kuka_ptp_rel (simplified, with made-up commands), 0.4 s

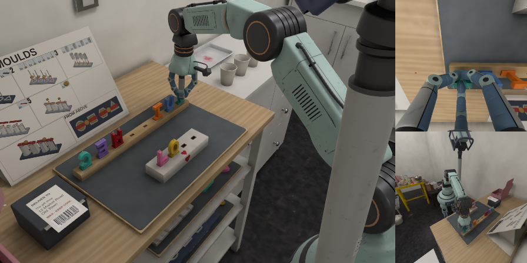R joints 1 43 58 0 70 -79, 621 -13 69, -1 0 -100, 22 98 0, 7, tips 0 -7 146, 6 4 146, -17 11 147. Torso joints 227. Base. Camera -165 550 691, 60 -49 -63, -60 -80 5

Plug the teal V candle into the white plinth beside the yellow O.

PTP_REL {A1 0.00, A2 -0.39, A3 -0.44, A4 0.00, A5 0.81, A6 0.00}
GRIP(1.5)
SET_thumb({thumb_x 0.0, thumb_y 5.6, thumb_z -3.1})
SET_index({index_x -7.7, index_y -4.0, index_z -6.7})
SET_middle({middle_x 7.3, middle_y -4.5, middle_z -5.4})
